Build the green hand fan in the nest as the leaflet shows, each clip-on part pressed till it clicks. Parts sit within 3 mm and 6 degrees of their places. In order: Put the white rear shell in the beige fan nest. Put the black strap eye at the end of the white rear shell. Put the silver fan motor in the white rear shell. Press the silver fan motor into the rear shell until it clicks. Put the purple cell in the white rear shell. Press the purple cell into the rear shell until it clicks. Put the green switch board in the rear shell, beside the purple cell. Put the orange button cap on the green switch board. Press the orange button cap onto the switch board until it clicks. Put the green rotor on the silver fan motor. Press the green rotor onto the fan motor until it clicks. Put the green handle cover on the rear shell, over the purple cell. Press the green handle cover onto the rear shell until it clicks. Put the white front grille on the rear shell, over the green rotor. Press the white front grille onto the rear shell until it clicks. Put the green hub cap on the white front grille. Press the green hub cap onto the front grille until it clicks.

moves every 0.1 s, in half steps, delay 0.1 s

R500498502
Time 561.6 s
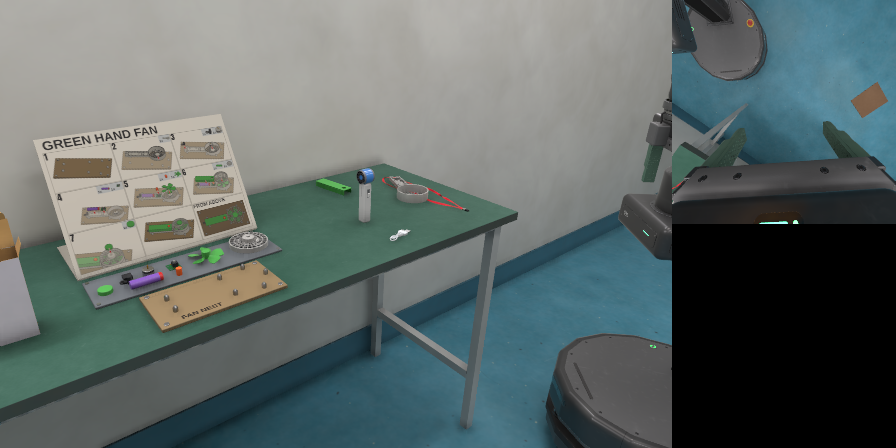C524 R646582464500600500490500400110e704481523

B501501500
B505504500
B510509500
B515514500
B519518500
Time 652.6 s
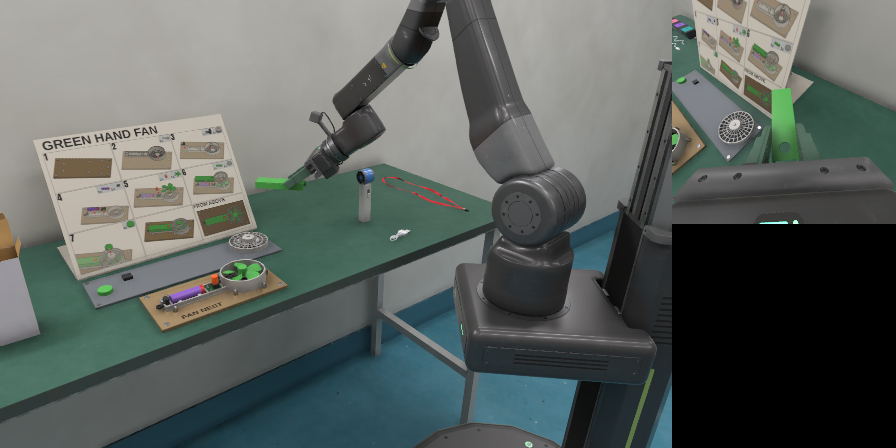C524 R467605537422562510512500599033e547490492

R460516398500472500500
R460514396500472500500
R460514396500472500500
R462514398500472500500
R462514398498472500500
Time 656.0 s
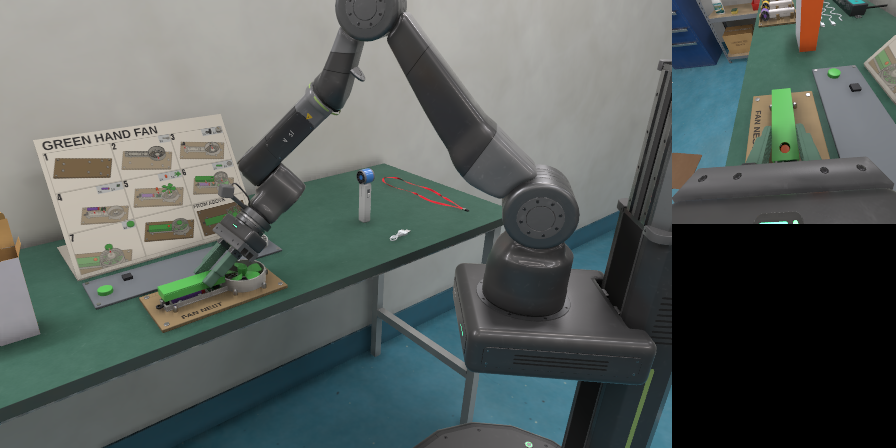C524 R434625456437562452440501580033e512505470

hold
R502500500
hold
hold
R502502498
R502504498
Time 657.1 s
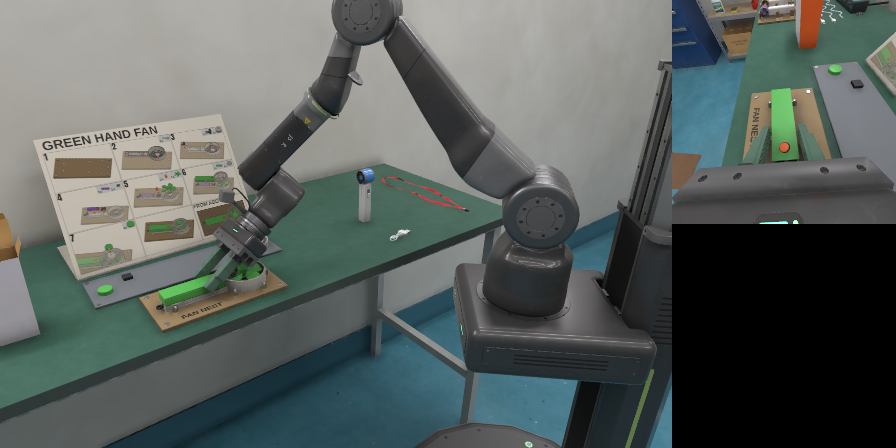C524 R434627456437562452440501580043e511506470

R502498498
R498494494
R491488490
R485484487
R483482483
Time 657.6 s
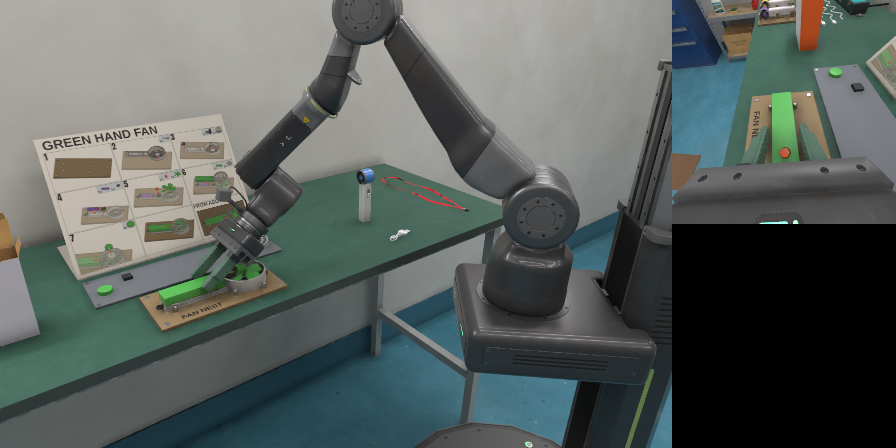C524 R432625455437562452440501580042e511505469

R485484485
R487488489
hold
R500496498
hold
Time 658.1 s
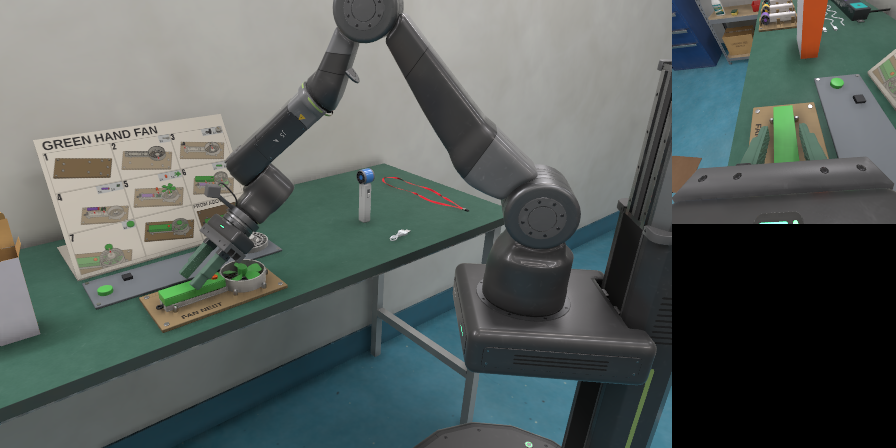C524 R429623452438562452440501580042e511505466

R502498500500500502471
hold
hold
hold
hold
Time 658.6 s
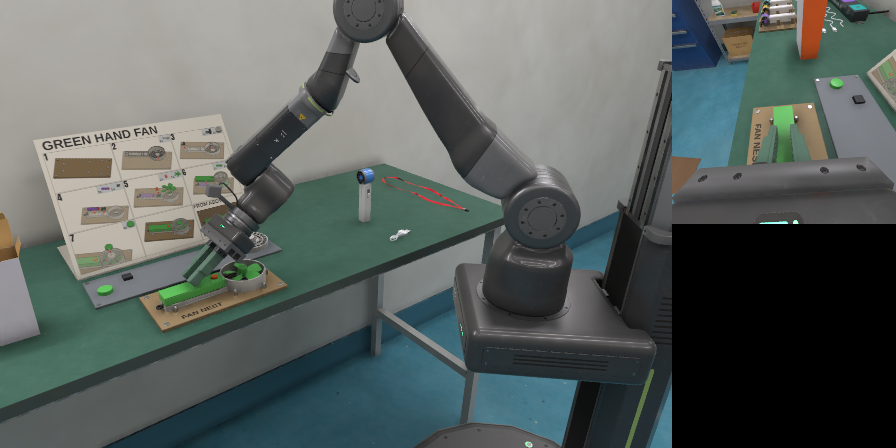C524 R429623452437561452440500580013e512505466

hold
R502502500
R502506500
R502512500
R502516498
R502524498
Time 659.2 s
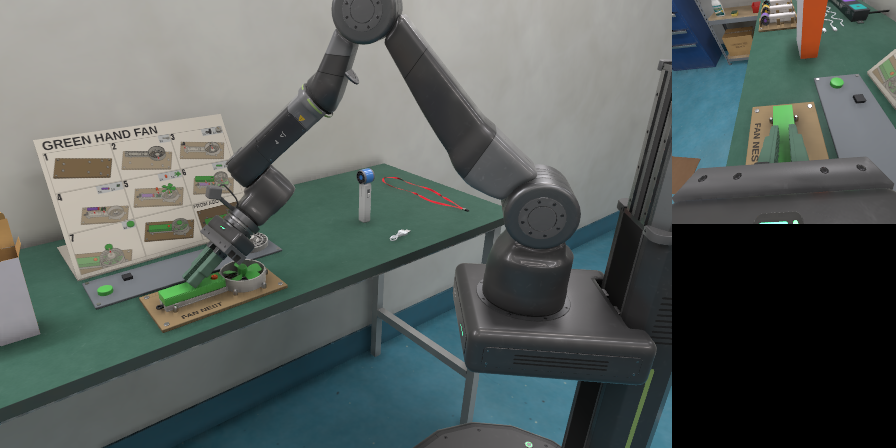C524 R429624452437561452440500580013e511505467

R502530498
R504536500
R504542498
R504544498
hold
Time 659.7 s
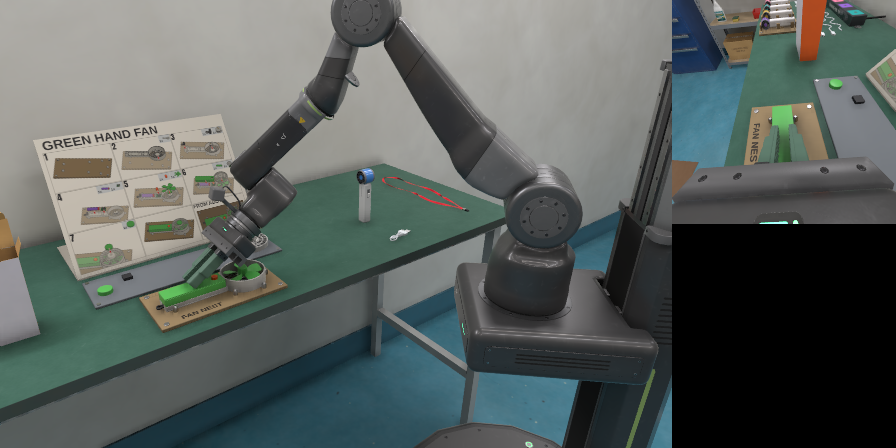C524 R429624452435558451440499580013e510507468

R496504498500500498500
hold
hold
hold
hold
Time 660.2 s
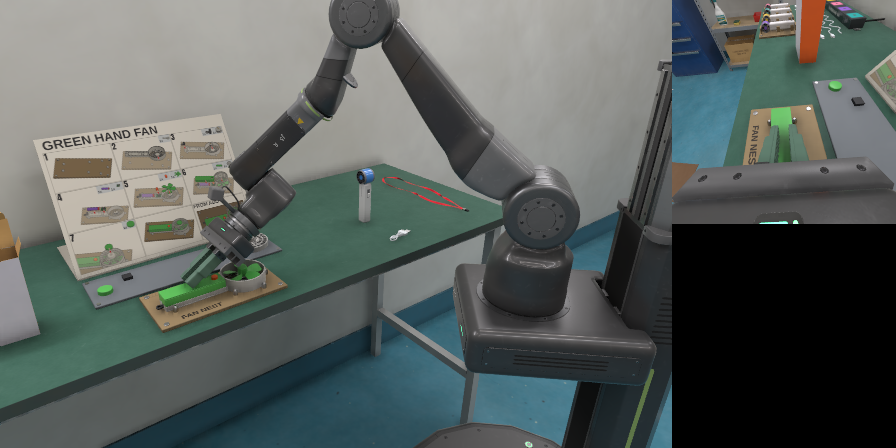C524 R428624452435557451440500580013e510507469

R502504500
R502500500
hold
R504496502502500500529
R507490514502502500500
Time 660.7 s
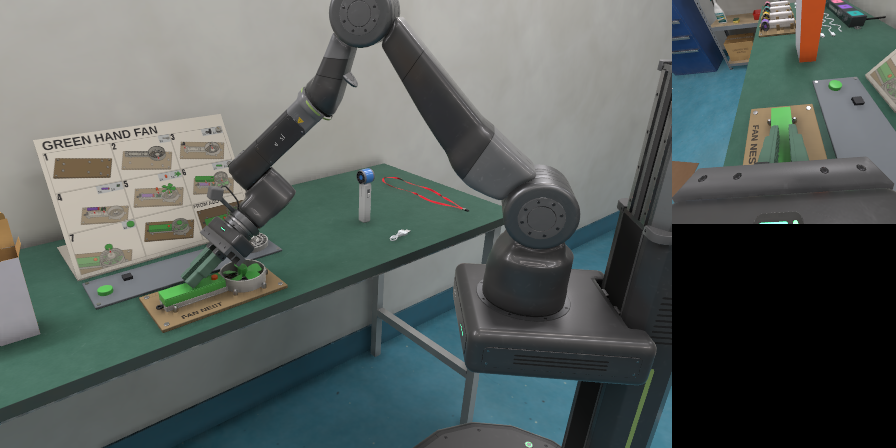C524 R428624452435558451440500580013e510507468

R510484529
R517482553502506498500
R524486573502510496500
R527490587502512496500
R527496591502512496500
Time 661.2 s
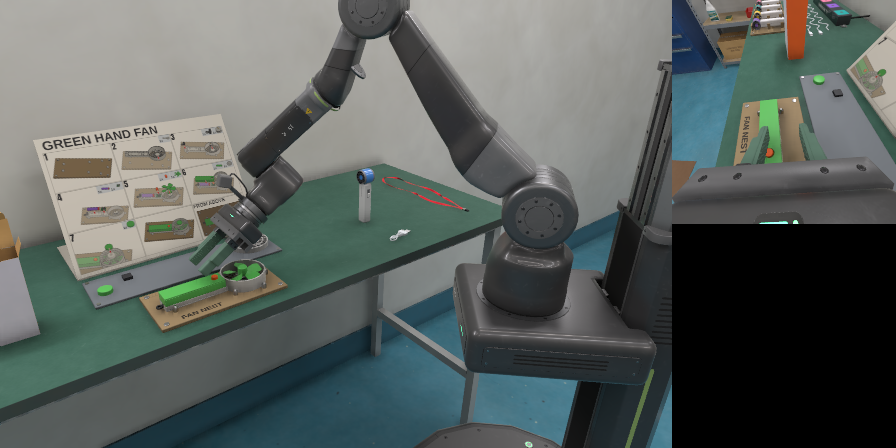C524 R431620464434560455443500582042e515503473

R527498591502512496500
R529498590504512496500
R529498590504512496500
R527498591502512496500
R527498589504512498500
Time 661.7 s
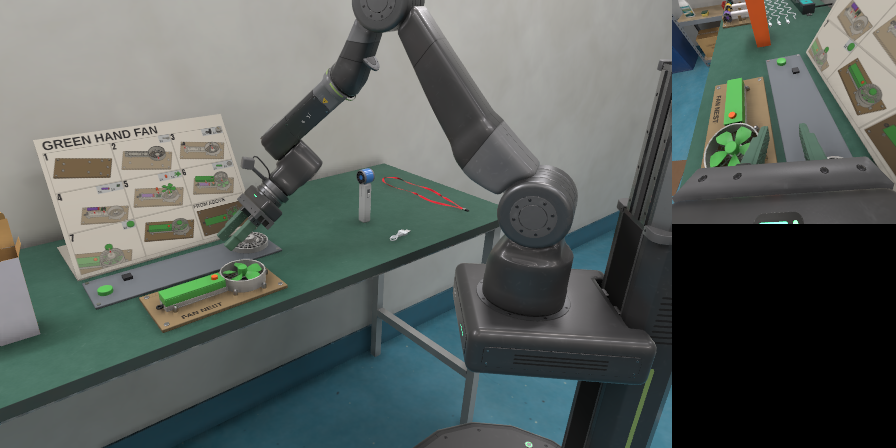C524 R439620489432563464453500588042e521502483

R527498585504512498500
R522496571502510496500
R517498551502506498500
R509502525
R502504506
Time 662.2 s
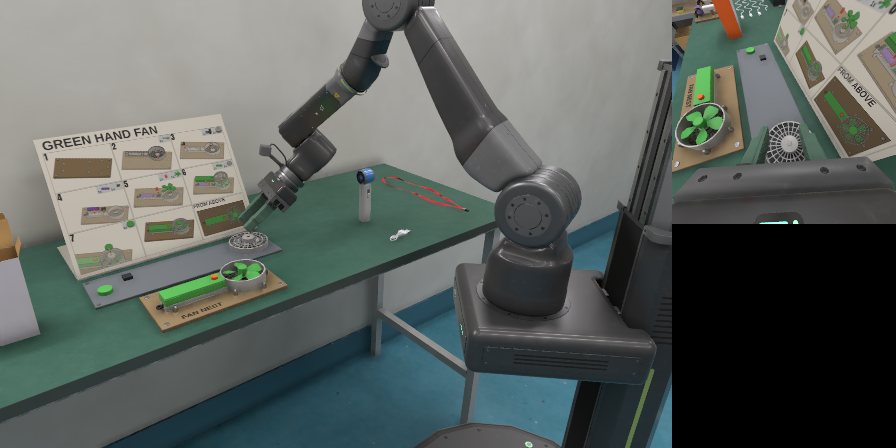C524 R445620510430566471461500592042e526502492

hold
hold
hold
R502508498500502498500
R500520496
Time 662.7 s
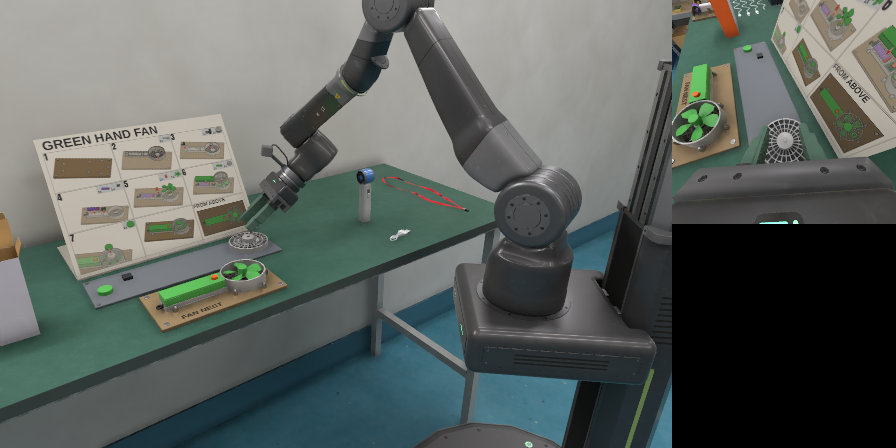C524 R446620511430566472462499592042e525503492

R498526496
R498526496
R502522498
R502516498
hold
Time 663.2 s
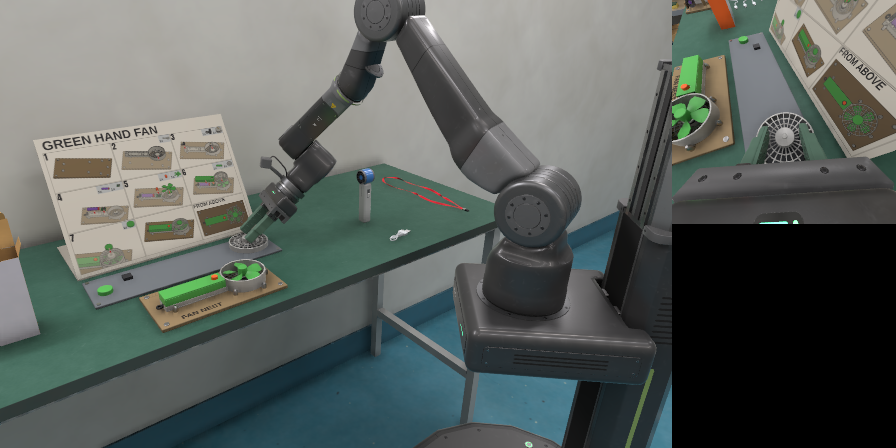C524 R445627511431566472462500593042e522507494

hold
R502498498500500500460
R502500498500500500460
R502500498500500500460
R502498498500500500468
hold
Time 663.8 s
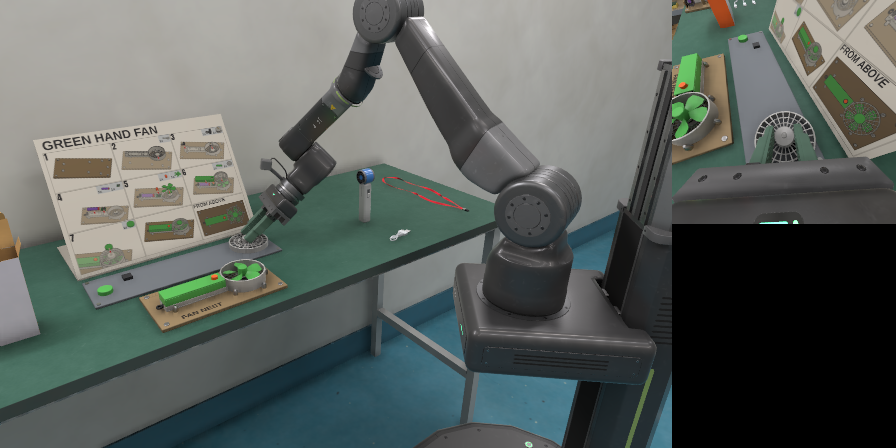C524 R445628511431566472462500593027e522507495

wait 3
R503482486
R504468470
R507460446
R509462421
R511468405
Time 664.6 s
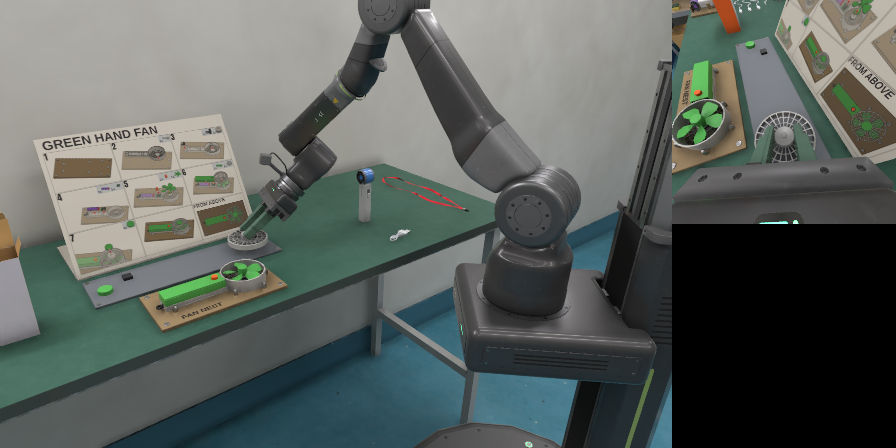C524 R446623504431566472462500593026e524502490

R512478397
R514486395
R512490399
R511494415
R510498435
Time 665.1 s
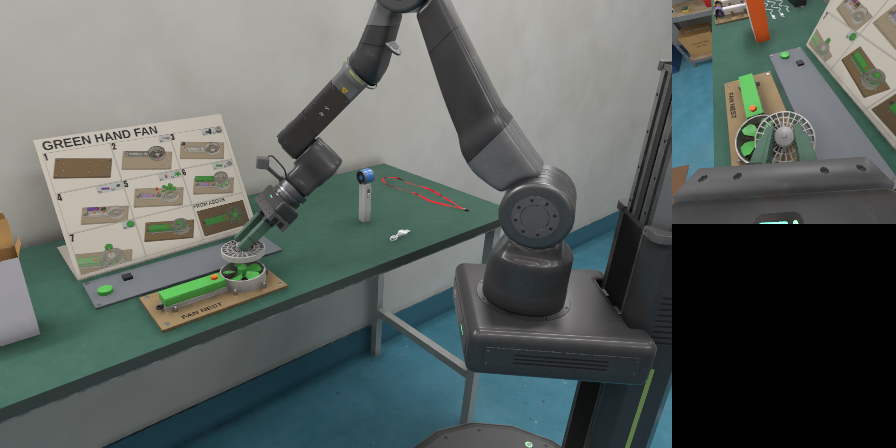C524 R448617477430566472463500593026e528494474

R506500466
R503502490
R500504500
R500502500500500498500
hold
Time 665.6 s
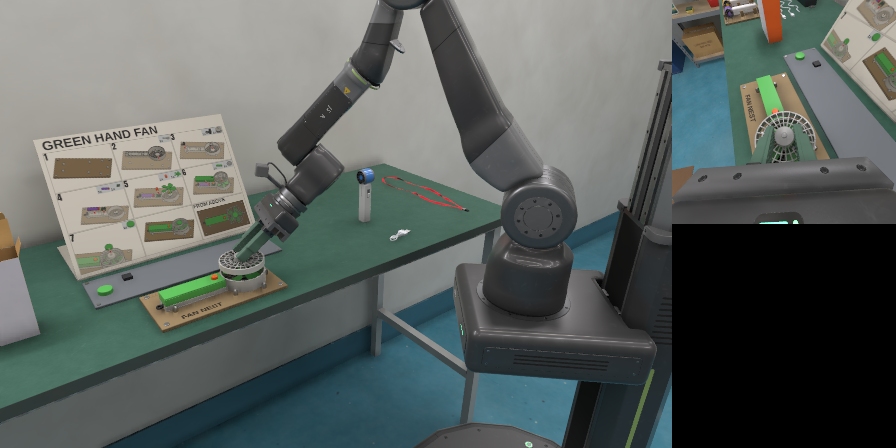C524 R449618468431566472462500593026e528493470

hold
hold
hold
R504500500500500502500
R504502502
R502504502
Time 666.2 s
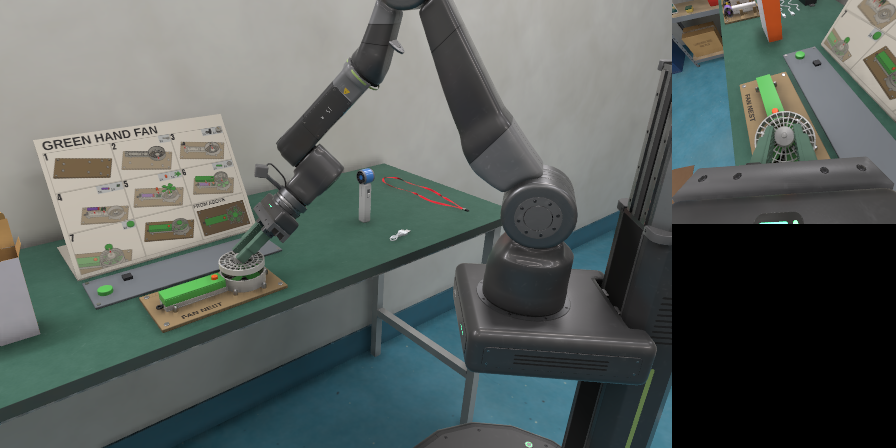C524 R450618468431567472462500593026e527493470

R502506500
R502508500
R502508500
R502508498
R502504498
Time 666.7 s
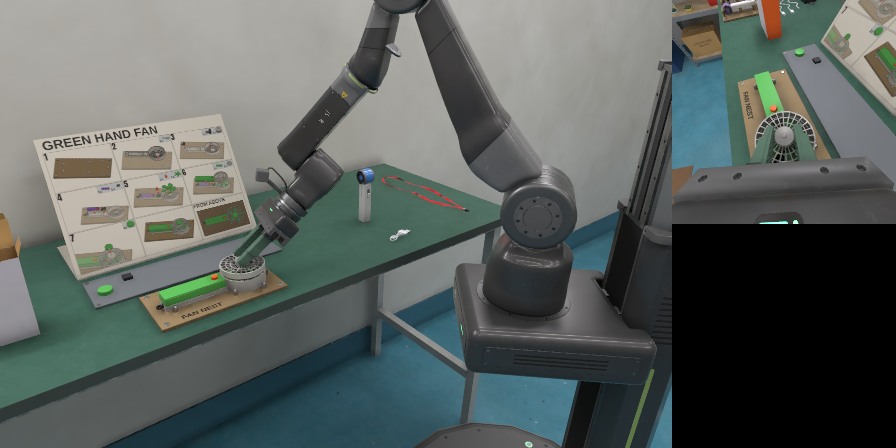C524 R449620469431566472462500593026e526494471

hold
hold
R502500500500500500510
R502500500500500500509
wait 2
R502496498
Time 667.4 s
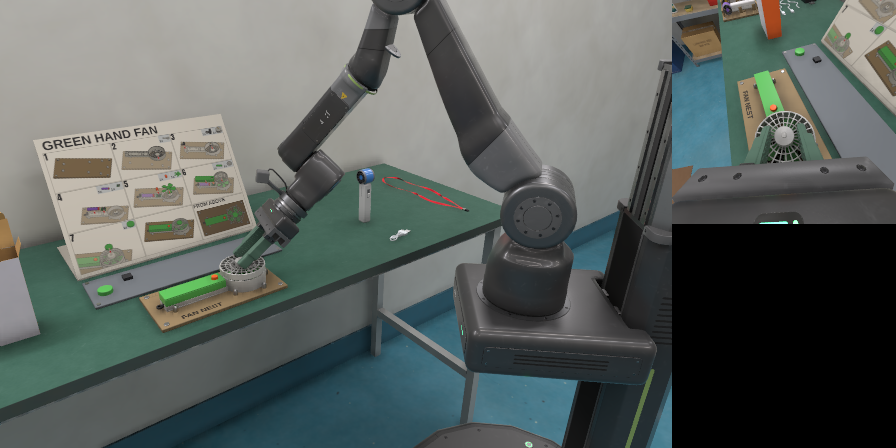C524 R450621469431566472462500593036e525495472

R502490498
R500486498
R500486498
R502488500
R502492500
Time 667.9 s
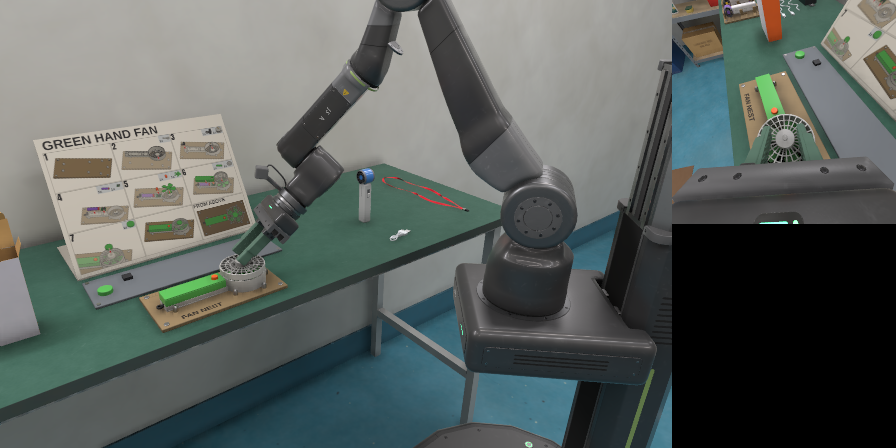C524 R449618469431566472462500593035e527494470

hold
hold
R502498500500500500478
hold
hold
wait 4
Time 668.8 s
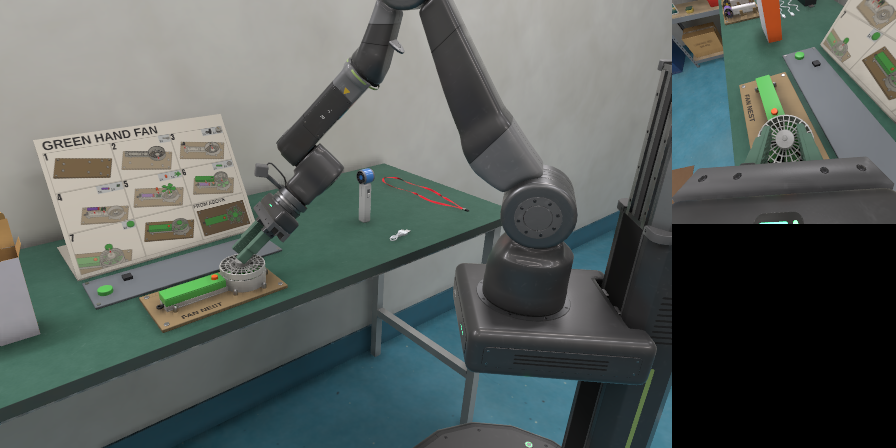C524 R449618469431566472462500593029e527493470

hold
R502502498
R502510498
R502516500
R504522500
